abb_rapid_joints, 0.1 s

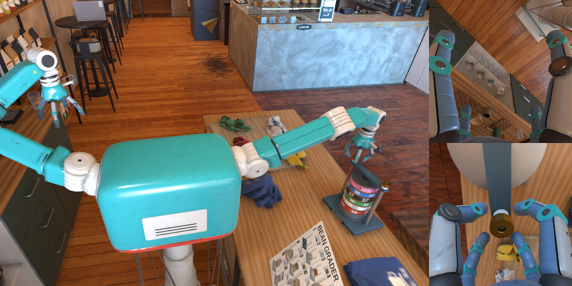R joints 5 114 -59 51 -34 72 69, 157 -831 282, 1 1 -100, 66 75 1, 46, tips 0 -30 123, 30 0 123, 0 30 123, -30 0 123. L joints 101 92 -60 108 -57 115 -42, 333 374 522, 0 0 -100, 0 -100 0, 126, tips 0 73 123, 73 0 123, 0 -73 123, -73 0 123. Torso joints 597. Base. Camera -685 9 1073, 79 -17 -59, -20 -98 2
T_ROB_R: MoveAbsJ [5.4,114.3,-59.2,50.6,-33.8,72.2,68.9], vmax, fine, tool0;
T_ROB_R: g_MoveTo 46.1;
T_ROB_R: Set_thumb [0.0,-29.7,122.9];
T_ROB_R: Set_index [29.6,0.0,123.0];
T_ROB_R: Set_middle [0.0,29.7,123.0];
T_ROB_R: Set_ring [-29.8,0.0,123.1];
T_ROB_L: MoveAbsJ [101.4,91.7,-60.1,107.6,-57.4,115.2,-42.3], vmax, fine, tool0;
T_ROB_L: g_MoveTo 126.1;
T_ROB_L: Set_thumb [0.0,72.7,123.1];
T_ROB_L: Set_index [72.8,0.0,123.1];
T_ROB_L: Set_middle [0.0,-72.8,123.1];
T_ROB_L: Set_ring [-72.8,0.0,123.1];
Set_torso [597.0];
Set_base [0.0,0.0,0.0];

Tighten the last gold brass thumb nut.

T_ROB_R: MoveAbsJ [6.4,113.9,-59.4,50.4,-34.9,72.6,42.3], vmax, fine, tool0;
T_ROB_R: g_MoveTo 46.2;
T_ROB_R: Set_thumb [0.0,-29.8,122.9];
T_ROB_R: Set_index [29.3,0.0,122.9];
T_ROB_R: Set_middle [0.0,29.2,122.8];
T_ROB_R: Set_ring [-30.0,0.0,123.0];
